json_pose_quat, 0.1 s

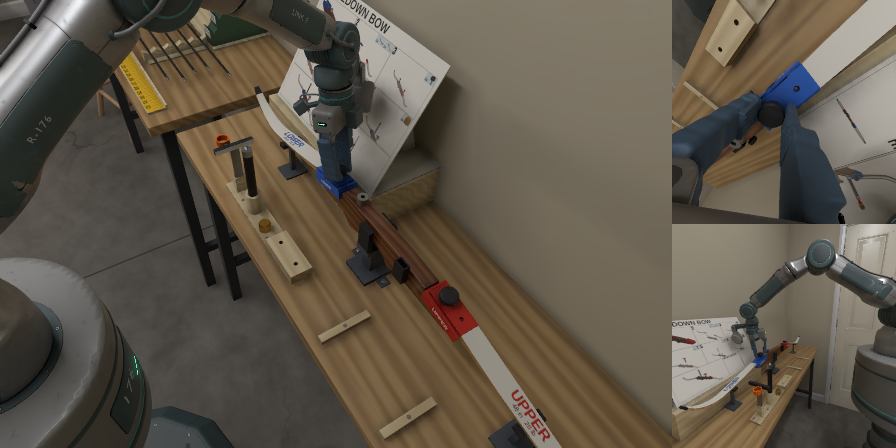R 589 334 166, 7 -19 -98, 65 75 -11, 30. Base. Camera 389 -381 843, 17 63 -76, 97 -23 3
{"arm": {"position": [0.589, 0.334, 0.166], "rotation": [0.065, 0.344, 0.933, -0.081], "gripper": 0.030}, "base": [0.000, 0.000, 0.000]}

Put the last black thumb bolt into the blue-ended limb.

{"arm": {"position": [0.593, 0.329, 0.167], "rotation": [0.087, 0.579, 0.809, -0.057], "gripper": 0.000}}
